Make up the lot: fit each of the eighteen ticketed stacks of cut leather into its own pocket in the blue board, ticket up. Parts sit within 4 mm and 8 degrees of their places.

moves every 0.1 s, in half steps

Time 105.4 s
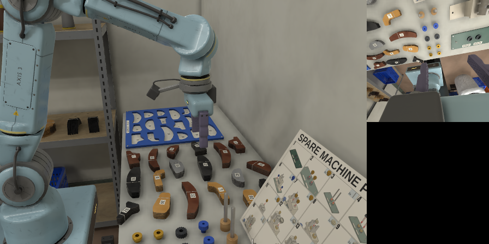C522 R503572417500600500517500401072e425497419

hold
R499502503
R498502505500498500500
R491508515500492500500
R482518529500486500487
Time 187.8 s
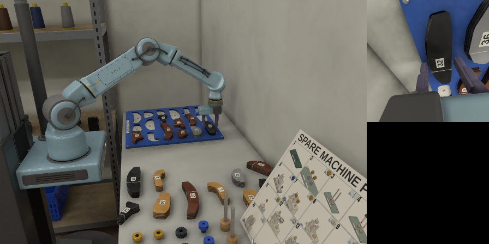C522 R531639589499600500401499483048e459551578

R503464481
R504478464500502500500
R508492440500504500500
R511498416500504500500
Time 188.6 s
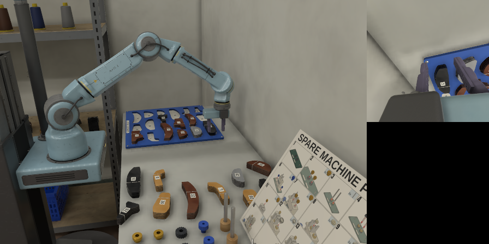C522 R535633556500600500401500488048e464544561

R516500370500506500500
R515500368500506500500
R516500370498506501500
R517500369498506501500
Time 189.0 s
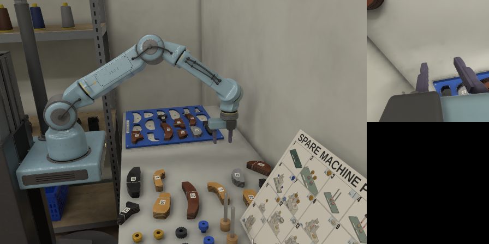C522 R538633531499600500400499492048e469545545

R517500369500506500500
R515500368500506500500
R513502375499506498500
R513504391499506498500
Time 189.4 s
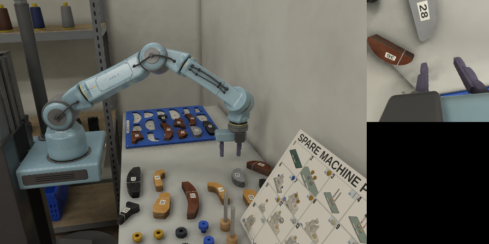C522 R542633503499600500400499496048e473550528

R511504411
R509504433500502500500
R505508455
R505510474
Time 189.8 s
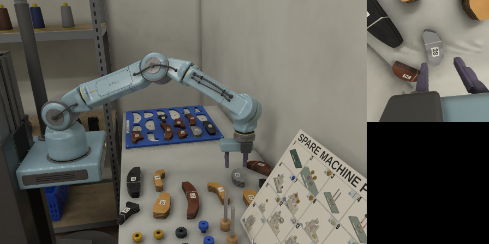C522 R545635485500600500400500499048e475556518

R502512490
R500516496
R499514498
R500512500500502500500
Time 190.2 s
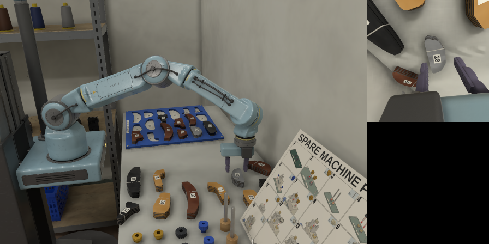C522 R545638483500600500400500499048e476559517

hold
hold
hold
R501508502
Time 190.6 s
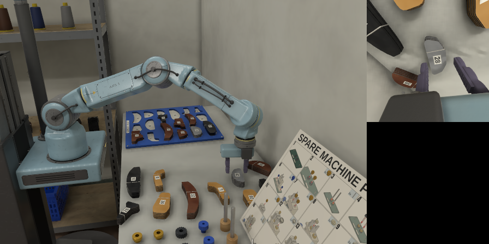C522 R545638483500600500400500500048e476559517

R503514501
R502520499
R500520500
R500516500
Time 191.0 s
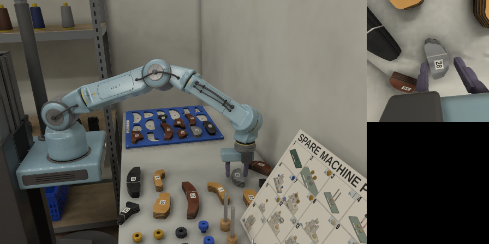C522 R545643483500600500400500500048e477561516

R500510500
hold
hold
R500500500500500500479
hold
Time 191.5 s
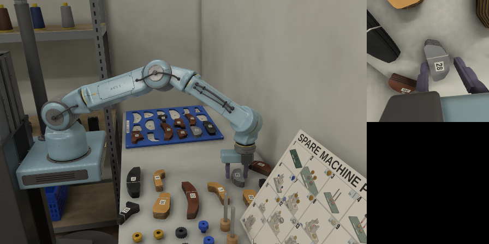C522 R545643483500600500400500500048e477562516

hold
hold
hold
hold
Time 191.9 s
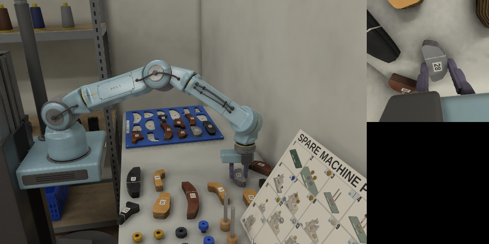C522 R545643483500600500400500500035e477562516

hold
hold
R500490500
R500476500
R497464503
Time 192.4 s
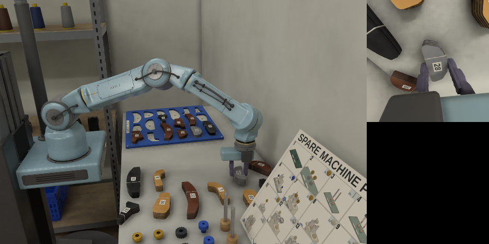C522 R545641483500600500400500500035e477561516

R496458510500496500500
R488458524500486500500
R480462541500476500500
R468472563500464500500
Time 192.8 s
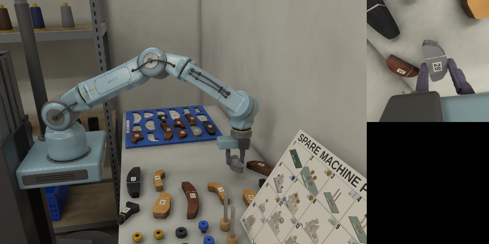C522 R542632490500600500401500487035e474552520

R457482580500454500500
R452492598500444500500
R446496609498438501500
R443500612498436501500
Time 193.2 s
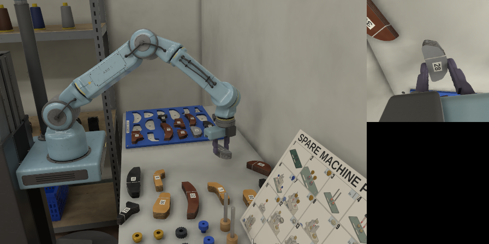C522 R530630511500600500416500446035e466537531

R441500613501434502500
R444500610501436502500
R444500612500436500500
R443498612500436500500
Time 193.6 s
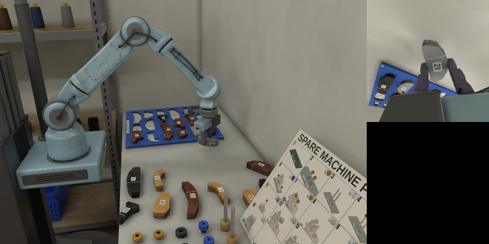C522 R518630536500600500451500413035e457527540

R443498612500434500500
R444500612500436500500
R443500614501436502500
R443500612501436502500
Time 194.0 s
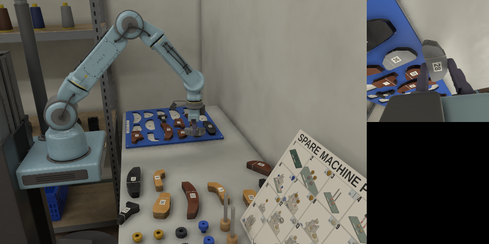C522 R505630560500600500498500400035e449522548

R444500610500436500500
R443500612500436500500
R443500614500434500500
R443500612500436500500
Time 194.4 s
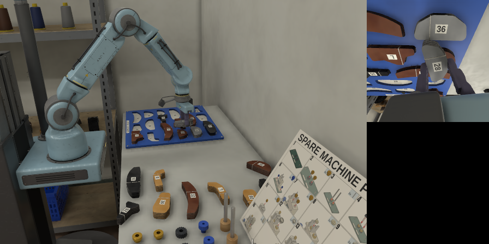C522 R492630584500600500546500411035e444520556

R443498612500436500500
R444498610500436500500
R443500614501434502500
R443500612501436502500
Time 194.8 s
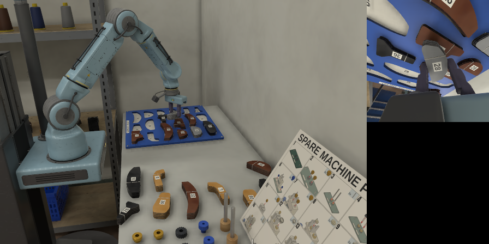C522 R480630608500600500582500443035e440521566

R443502612502436499500
R443500612502436499500
R444500610500436500500
R449502601500442500500
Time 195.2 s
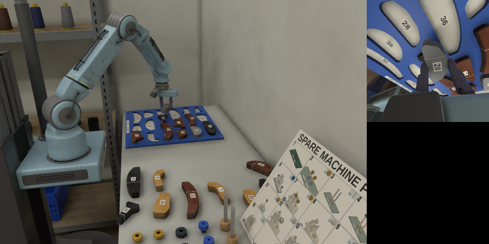C522 R469630629500600500598500482035e438525577

R455504586500450500500
R467504566500462500500
R475506549502472499500
R484508530502482499500
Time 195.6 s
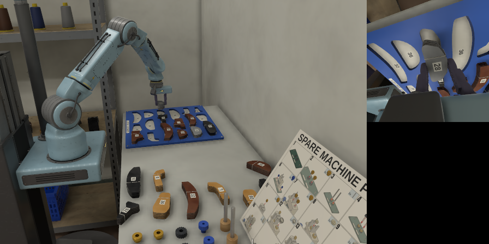C522 R461631645500600500599500513035e436530585

R492512516501492502500
R498518505
R500520500500500500500
R500516500
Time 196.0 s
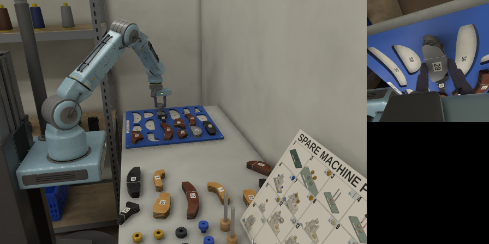C522 R460635647499600500599501516035e437533587

R500510500
R500506500
R500504500
hold
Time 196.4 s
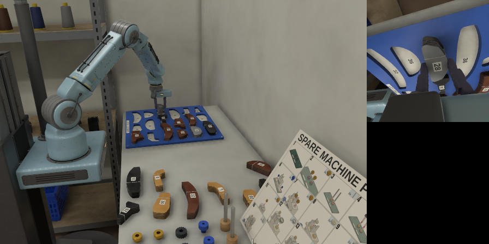C522 R459637647500600500599500516035e438534587

hold
hold
R500506500
R500512500
R500520500
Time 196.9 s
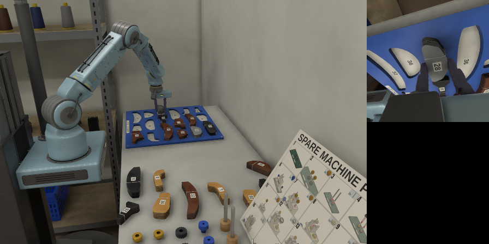C522 R460638647500600500599500516035e438534588

R500522500499498498500
R500518500
R500512500500500500500
R502506499
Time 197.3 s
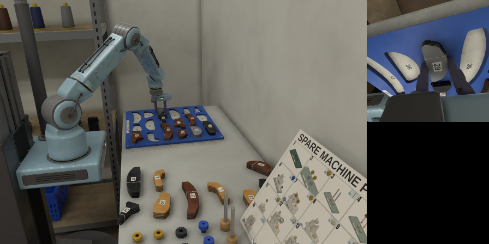C522 R460642647500600500599500517035e438536589

R502504499
hold
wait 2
R500502500500500500510
R500502500500500500506
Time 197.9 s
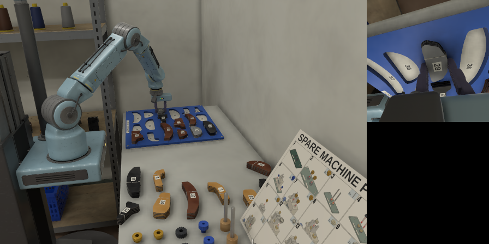C522 R460642647500600500599500517035e439537589

hold
hold
R497492499
R497482499
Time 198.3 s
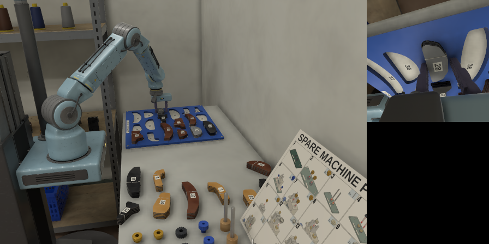C522 R459642647500600500599500517041e438536589

R497470497
R498462494
R499464483500500500493
R503476464
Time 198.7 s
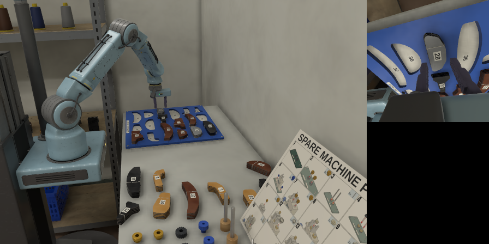C522 R459635645500600500599500517040e437531586

R503490438
R505496413
R506500394
R505500377500498500500
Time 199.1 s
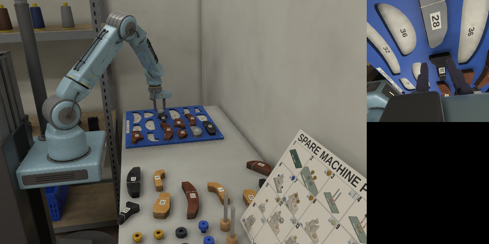C522 R460633627500600500599500517034e437524575

R505500370
R507500365
R508500367
R505500366498498501500
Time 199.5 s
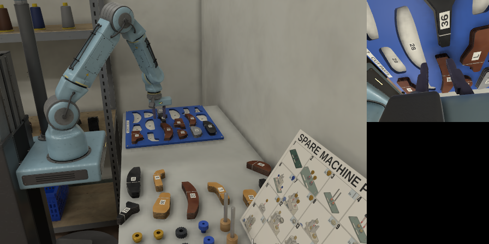C522 R462633599501600500598499518034e437515559

R505500366
R506500368
R508500367
R508500367500498500500
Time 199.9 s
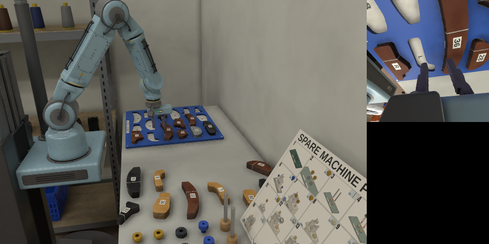C522 R463633570500600500598500519034e436510542

R506500368
R505500366
R506500368
R508500367
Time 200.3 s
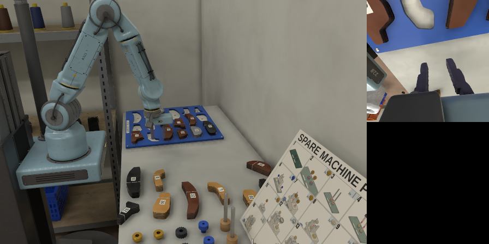C522 R465633541500600500598500520034e434509524

R506500368500498500500
R505500366
R507500365
R508500367498498501500
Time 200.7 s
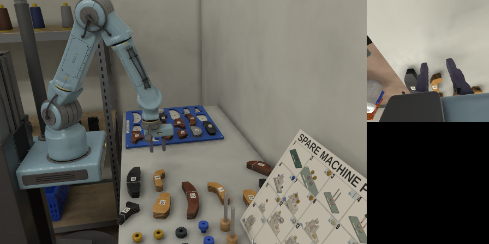C522 R467633512500600500598500521034e430509505

R506500374e482512431
R504502388e484514440
R503504408e488514449
R504506431
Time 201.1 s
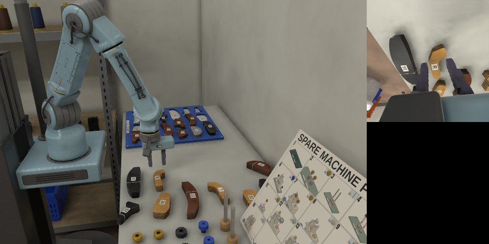C522 R468634488500600500598500522034e426512491

R503506455
R502508473
R499512487
R500518496
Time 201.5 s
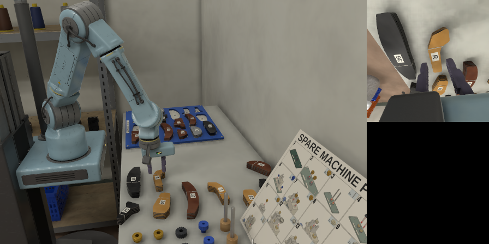C522 R468636481500600500598500522034e427515486

R501516502
R501510502
R500506500
hold
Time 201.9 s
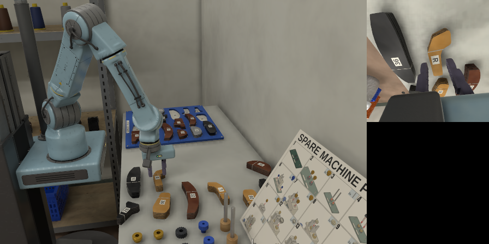C522 R469638481500600500598500522034e429516486

hold
hold
R500506500
R503512501
R503518501
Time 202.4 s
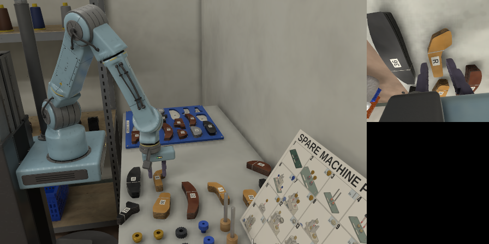C522 R469639481500600500598500522034e430517486

R500518500
R499516498
R500512500
hold
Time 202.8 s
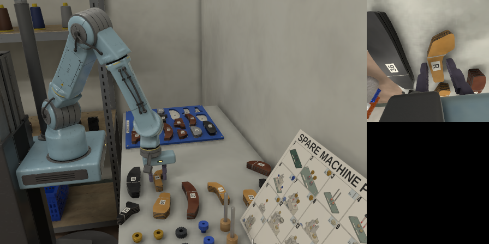C522 R469643481500600500598500522034e432519485

hold
hold
R500500500500500500481
hold
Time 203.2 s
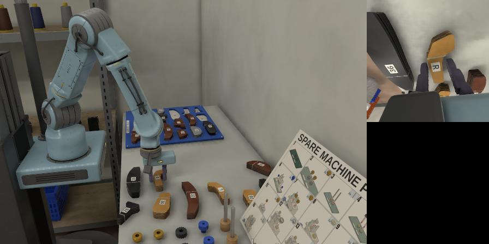C522 R469643481500600500598500522031e433519485

hold
hold
hold
hold
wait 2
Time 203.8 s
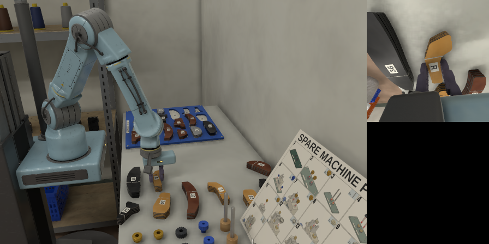C522 R469643481500600500598500522023e433519485

R500488500
R500476500
R502464504500502500500
R502460510500506500500
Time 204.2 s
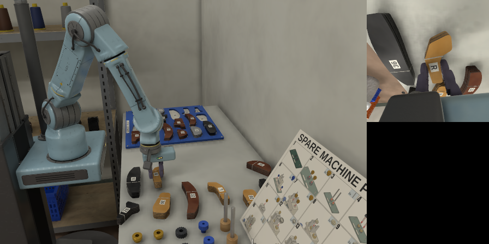C522 R469639481500600500598500521023e429516486

R504458526500514500500
R508464546500524500500
R515474572500536500500
R519484592500548500500
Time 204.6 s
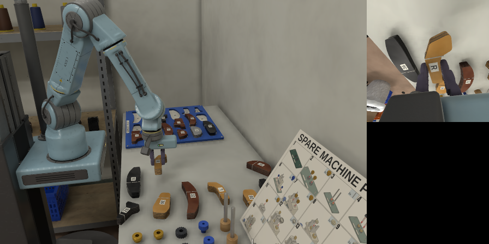C522 R471631491500600500600500504023e427511495

R524492609500558500500
R526498621502564499500
R526500626502566499500
R524500622500566500500
